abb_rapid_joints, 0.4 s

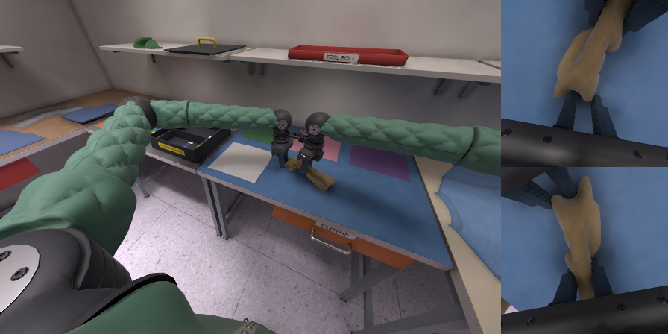R joints 93 25 -98 104 90 -83 10, 719 39 792, 0 0 -100, 93 -37 0, 21. L joints 88 46 -95 109 91 -74 -40, 745 138 775, 1 -19 -98, -98 21 -5, 22. Torso joints 502. Base. Camera 141 36 1269, 69 31 -66, 41 -91 0
T_ROB_R: MoveAbsJ [92.6,25.3,-97.9,104.1,89.9,-82.8,10.2], vmax, fine, tool0;
T_ROB_R: g_MoveTo 20.6;
T_ROB_L: MoveAbsJ [88.3,45.6,-95.0,108.5,91.1,-74.1,-39.9], vmax, fine, tool0;
T_ROB_L: g_MoveTo 22.0;
Set_torso [502.0];
Set_base [0.0,0.0,0.0];

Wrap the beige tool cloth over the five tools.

T_ROB_R: g_MoveTo 12.0;
T_ROB_L: MoveAbsJ [88.4,45.6,-95.0,108.5,91.0,-74.0,-40.2], vmax, fine, tool0;
T_ROB_L: g_MoveTo 16.8;
